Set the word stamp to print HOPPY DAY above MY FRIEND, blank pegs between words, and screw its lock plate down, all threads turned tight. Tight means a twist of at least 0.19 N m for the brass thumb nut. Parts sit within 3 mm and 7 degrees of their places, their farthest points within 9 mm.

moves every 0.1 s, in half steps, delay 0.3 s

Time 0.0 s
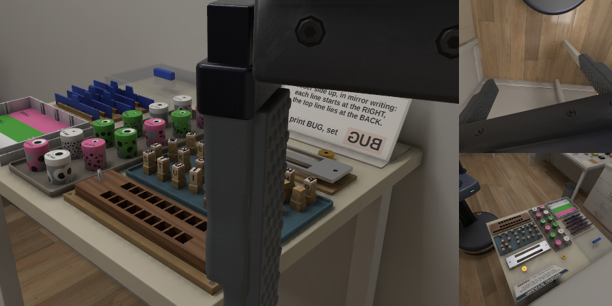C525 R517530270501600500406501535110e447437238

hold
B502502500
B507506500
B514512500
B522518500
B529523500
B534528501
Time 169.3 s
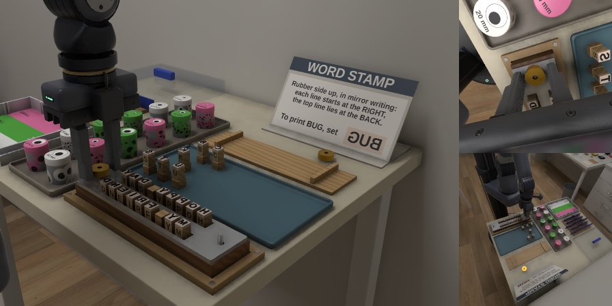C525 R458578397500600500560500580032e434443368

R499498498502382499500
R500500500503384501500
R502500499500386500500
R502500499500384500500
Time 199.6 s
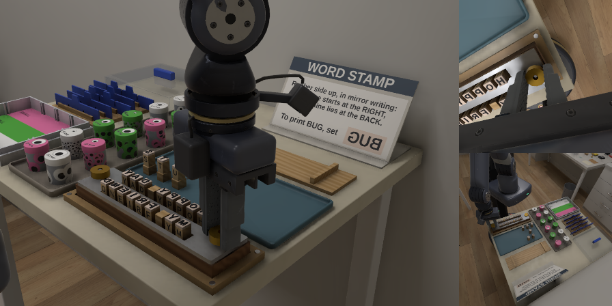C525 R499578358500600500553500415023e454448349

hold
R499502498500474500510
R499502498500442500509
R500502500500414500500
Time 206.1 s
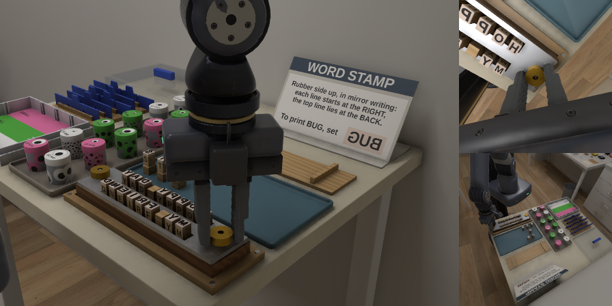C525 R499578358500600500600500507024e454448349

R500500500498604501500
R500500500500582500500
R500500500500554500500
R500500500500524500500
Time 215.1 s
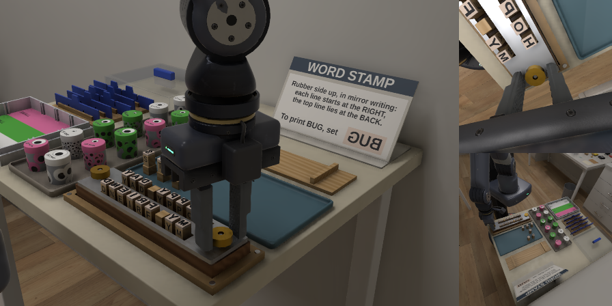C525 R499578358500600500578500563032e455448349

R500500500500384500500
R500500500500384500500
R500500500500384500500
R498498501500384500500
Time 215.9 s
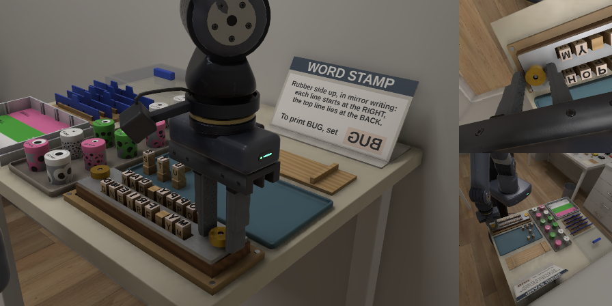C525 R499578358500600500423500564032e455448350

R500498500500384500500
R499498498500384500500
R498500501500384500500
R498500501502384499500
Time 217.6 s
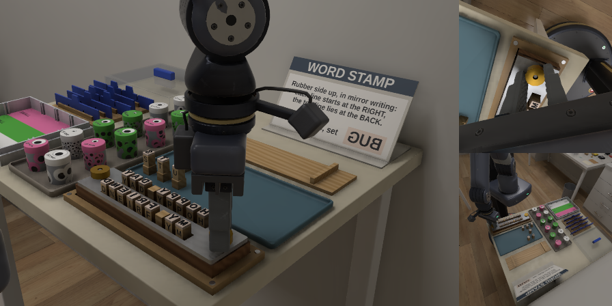C525 R499578358500600500494500400024e455448350

R500500500500554500500
R500500500500584500500
R500500500500606500500
R500500500500616500500
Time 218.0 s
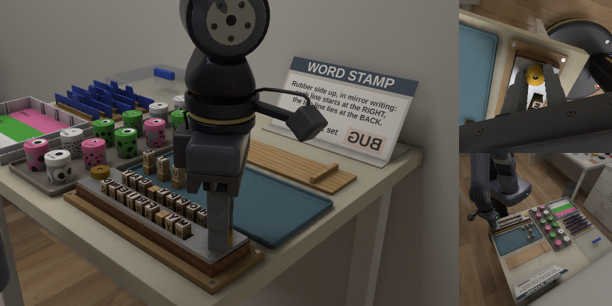C525 R499578358500600500480500402023e455448349

R500500500498616501500
R500500500498616501500
R500500500498616501500
R499500498500616500500
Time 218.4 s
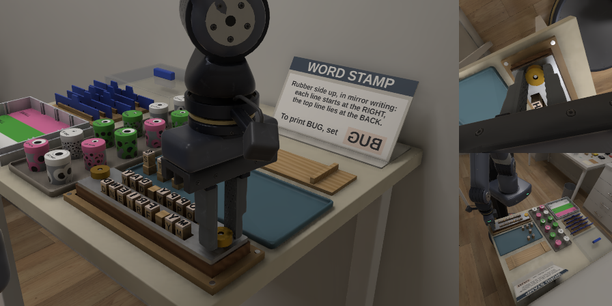C525 R499578358500600500416500446023e455448349

R499500498500616500500
R500500500498616501500
R500500500499616503500
R500500500499616503500
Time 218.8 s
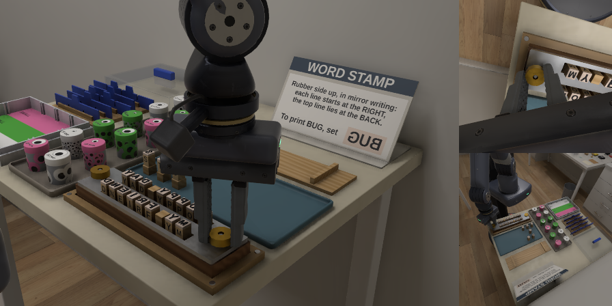C525 R499578358501600501405500530023e455448349

R500500500498616501500
R500500500500616500500
R499500498500618500500
R500500500498616501500
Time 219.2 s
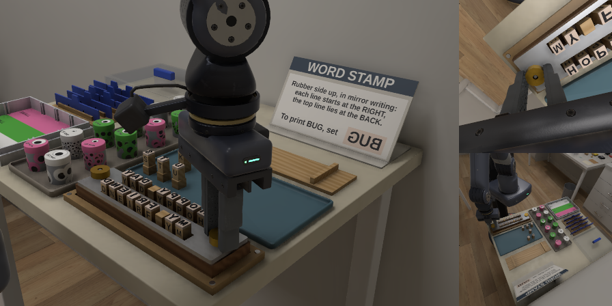C525 R499578358500600500463500593023e455448349

R500500500498614501500
R500500500498616501500
R499500498500618500500
R499500498500618500500
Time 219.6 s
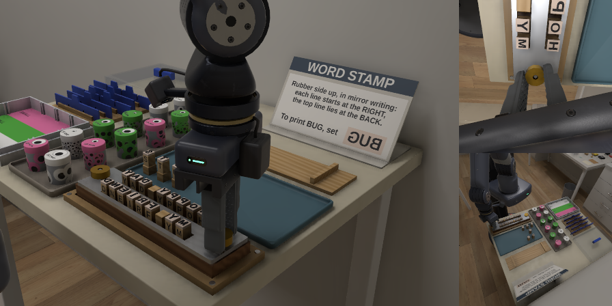C525 R499578358500600500548500588023e455448349

R500500500498614501500
R500500500499616503500
R500500500498616501500
R500500500500616500500
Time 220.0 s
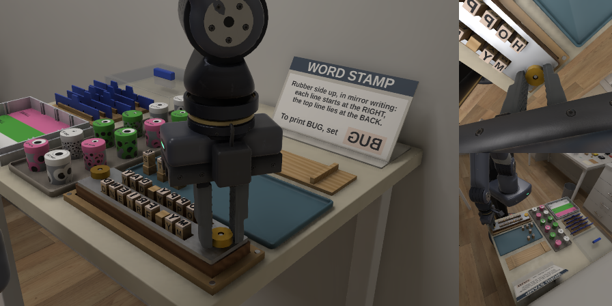C525 R499578358501600500598499518023e455448349

R500500500500614500500
R500500500500596500500
R500500500499568503500
R500500500501538502500
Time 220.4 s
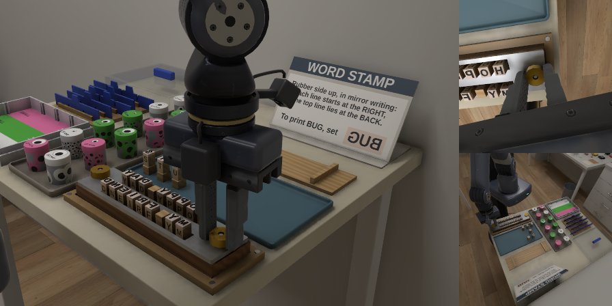C525 R499578358501600500576500435023e455448349

R500500500500512500500
R500500500500502500500
hold
R500500500500496500510
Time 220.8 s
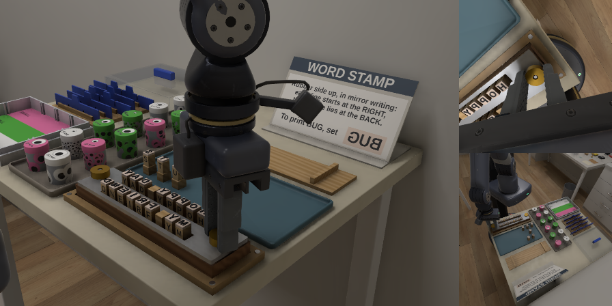C525 R499578358500600500542500409023e455448349

R500500500500474500509
R500500500500448500500
R499500498500420500500
R497500499500398500500
R498500501500392500500
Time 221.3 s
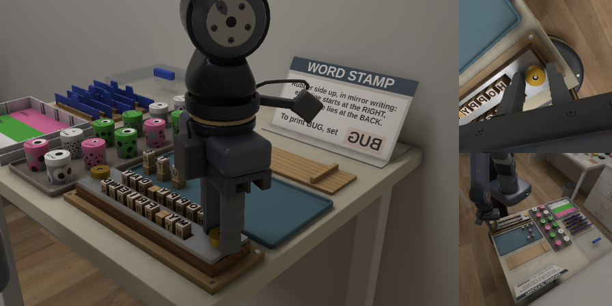C525 R499578358500600500550500413032e455448349

R500498500502390499500
R500498500503388501500
R500500500500388500500
R500500500500390500500
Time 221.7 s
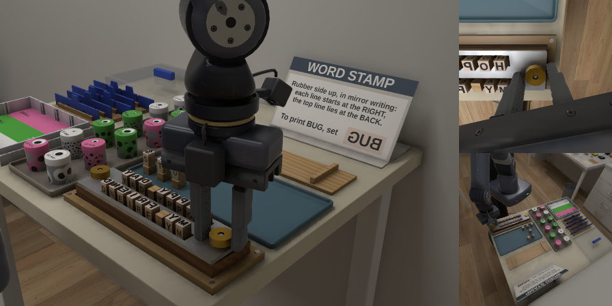C525 R499578358500600500594500466032e455448350

R498500501500388500500
R500500500500388500500
R500500500500390500500
R499498498503390501500
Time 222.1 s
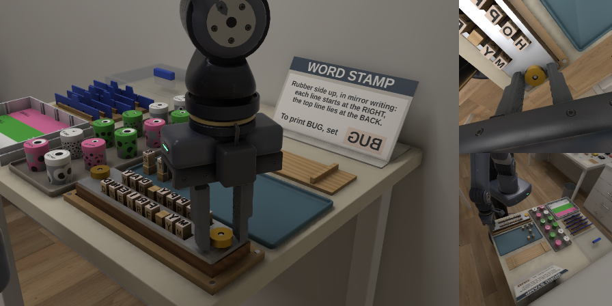C525 R499578358500600500588500548032e455448349

R497498499503390501500
R500500500500390500500
R500500500500392500500
R500500500500410500500
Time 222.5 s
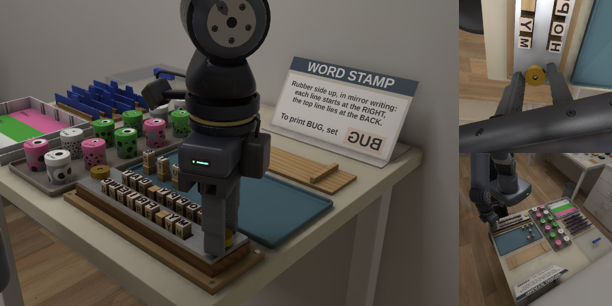C525 R499578358500600500523500597032e455448349

R498500501500432500500
R498500501500462500500
hold
hold
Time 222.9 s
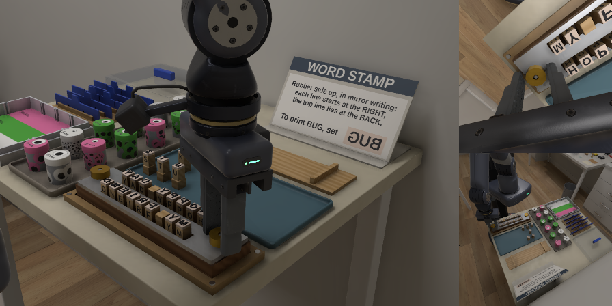C525 R499578358500600500448500585032e455448349

R500498500500502500480
hold
hold
hold
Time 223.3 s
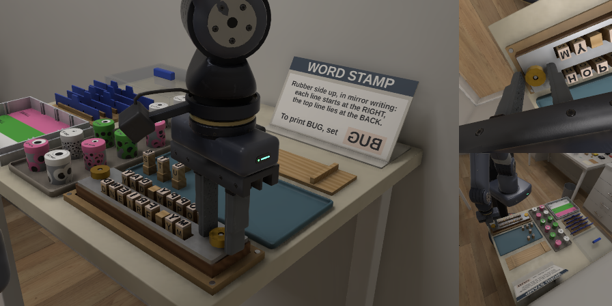C525 R499578358500600500434500575032e455448350

R500500500500504500500
R500500500500526500500
R500500500500552500500
R500500500500580500500
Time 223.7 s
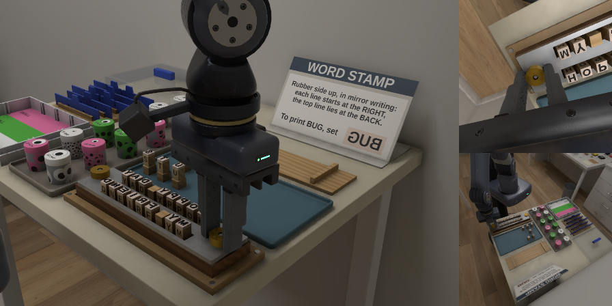C525 R499578358500600500435500576025e455448350

R500500500499600498500
R500500500499608498500
R500500500498612501500
R500500500498612501500
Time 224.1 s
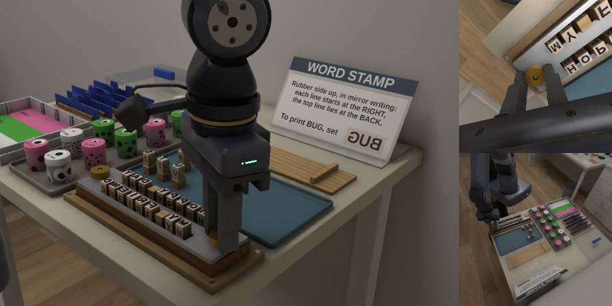C525 R499578358500600500467500595025e455448349

R500500500498612501500
R500500500500612500500
R500500500499612498500
R500500500498610501500
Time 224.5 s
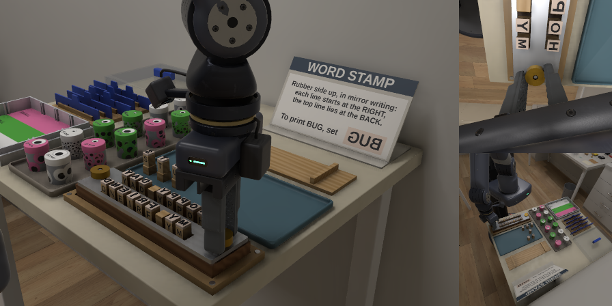C525 R499578358500600500548500588025e455448349

R500500500498612501500
R500500500498612501500
R500500500500610500500
R500500500500610500500
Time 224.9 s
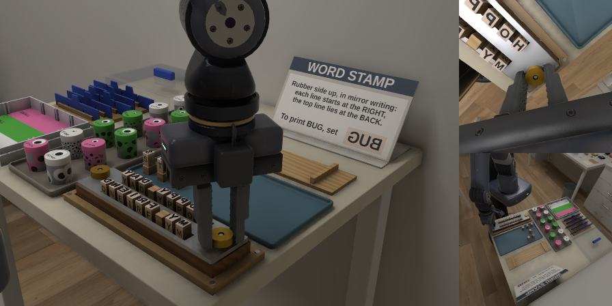C525 R499578358500600500597500522025e455448349

R500500500500610500500
R500500500498594501500
R499500498498572501500
R500500500500540500500
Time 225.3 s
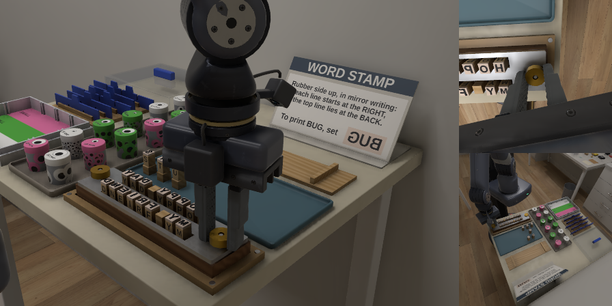C525 R499578358500600500582500443023e455448349

hold
hold
R499500498500502500515
hold
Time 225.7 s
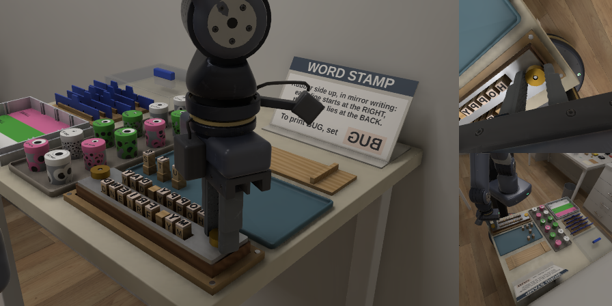C525 R499578358500600500543500410025e455448349

hold
hold
hold
hold
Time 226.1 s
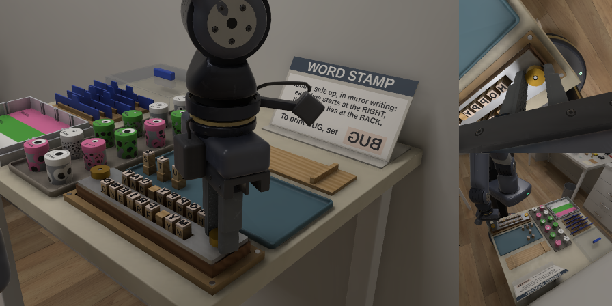C525 R499578358500600500542500409025e455448349

R498496501
R498476501
R500456500
R500440500
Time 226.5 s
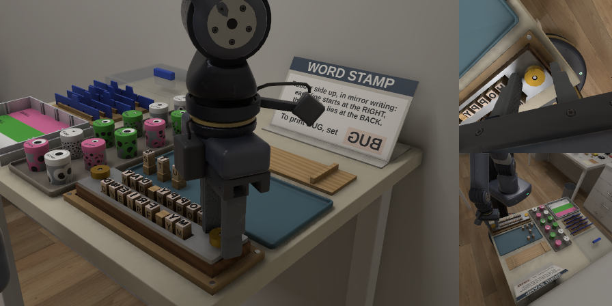C525 R499578358500600500541500409040e455448349

R500430500
R500424500
R501422502
R501426502
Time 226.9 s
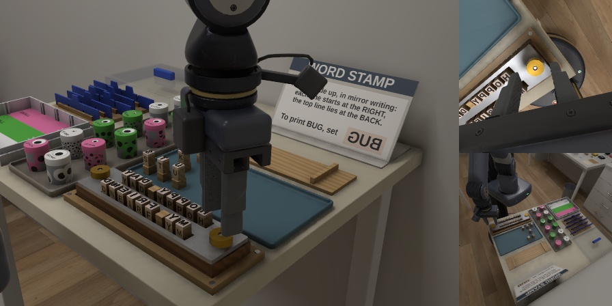C525 R499570358500600500541500409040e448445348

R500440500
R500466500
R500488500
hold
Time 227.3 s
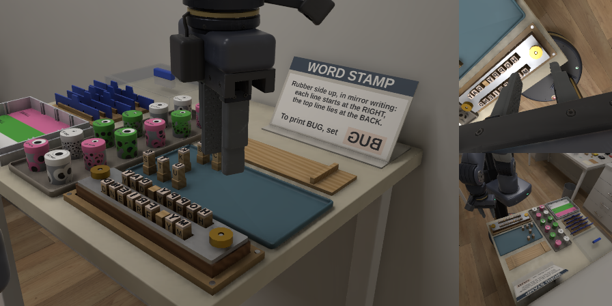C525 R499553358500600500541500409040e436440346

R500500500
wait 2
R500500500500486500494
R500502500500468500500
R498512501500438500500
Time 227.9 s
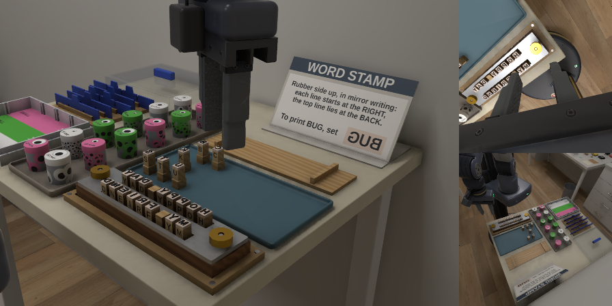C525 R499548358500600500541500409040e433439345

R497526499500412500500
R499544498502398499500
R500560500502394499500
R500570500500406500500
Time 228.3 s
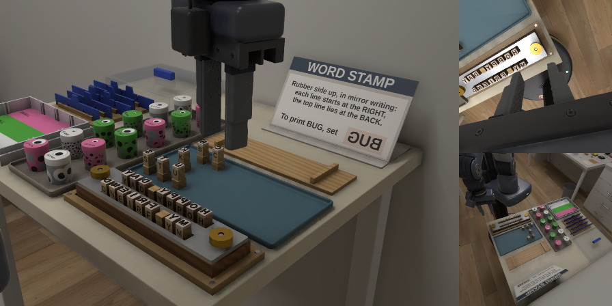C525 R499549358500600500563500422034e434439345

R500570500500424500500
R499570498502454499500
R499564498502484499500
R498552501
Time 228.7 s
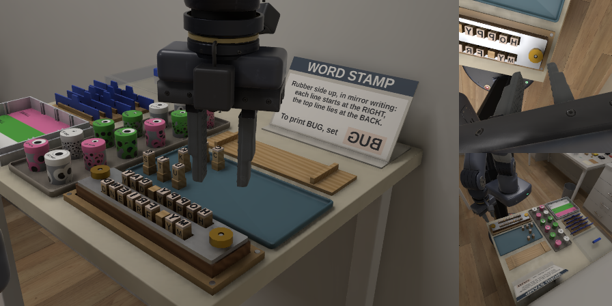C525 R499562358500600500599500487034e442442347

R498536501
R500516500
R500504500
hold
